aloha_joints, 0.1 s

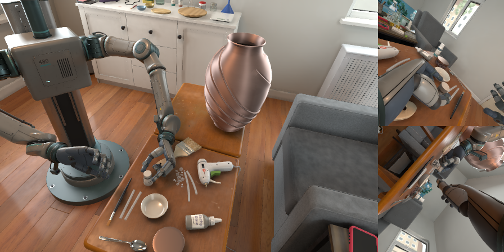R joints 120 31 36 99 -47 48 -127, 720 -90 117, 98 -17 1, 17 98 -1, 0, tips 64 96 79, 24 89 109, 5 93 116, -13 87 111, -33 77 96. L joints 104 28 37 65 -112 34 111, 749 83 49, 17 -95 -28, -99 -17 -1, 20, tips 15 -20 122, 15 -74 123, 6 -37 87, -9 -32 78, -19 -32 70. Torso joints 526. Camera 1169 -124 661, -57 49 -65, 62 78 5
[1.810, 0.488, 0.649, 1.133, -1.948, 0.585, 1.943, 0.21, 0.015, -0.020, 0.122, 0.015, -0.074, 0.123, 0.006, -0.037, 0.087, -0.009, -0.032, 0.078, -0.019, -0.032, 0.070, 2.088, 0.545, 0.635, 1.723, -0.822, 0.845, -2.219, 0.00, 0.064, 0.096, 0.079, 0.024, 0.089, 0.109, 0.005, 0.093, 0.116, -0.013, 0.087, 0.111, -0.033, 0.077, 0.096, 0.526]

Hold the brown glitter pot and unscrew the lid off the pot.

[1.876, 0.471, 0.600, 1.173, -1.955, 0.509, 1.980, 0.21, 0.015, -0.021, 0.122, 0.015, -0.073, 0.123, 0.006, -0.037, 0.087, -0.008, -0.031, 0.077, -0.018, -0.032, 0.071, 2.088, 0.546, 0.636, 1.724, -0.823, 0.845, -2.218, 0.00, 0.064, 0.097, 0.079, 0.024, 0.090, 0.110, 0.005, 0.093, 0.116, -0.013, 0.088, 0.111, -0.033, 0.077, 0.096, 0.526]
